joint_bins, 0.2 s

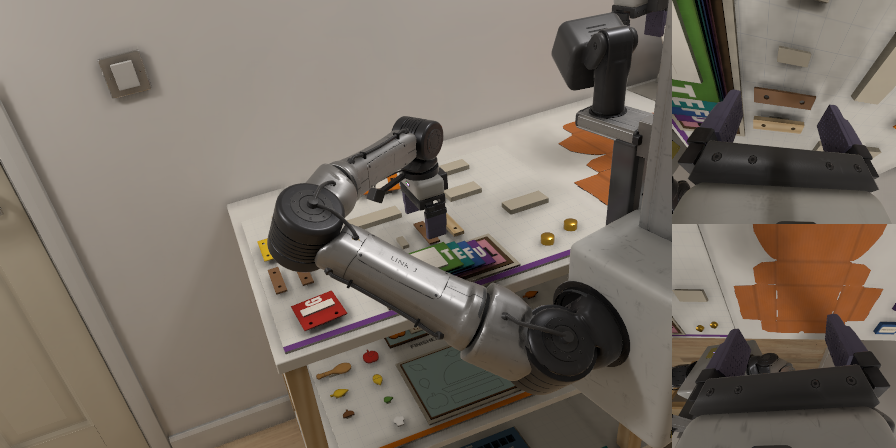R joints 164 49 -133 89 -48 111 -150, 402 -372 273, 0 0 -100, 0 -100 0, 94. L joints 124 38 -106 113 117 -86 -32, 442 145 52, 0 0 -100, 98 -20 0, 94. Torso joints 87. Base. Camera -381 684 684, 78 -33 -53, -48 -86 -16

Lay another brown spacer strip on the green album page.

128 128 128 128 128 128 128 255 123 128 126 131 122 132 130 255 128 128 128 128
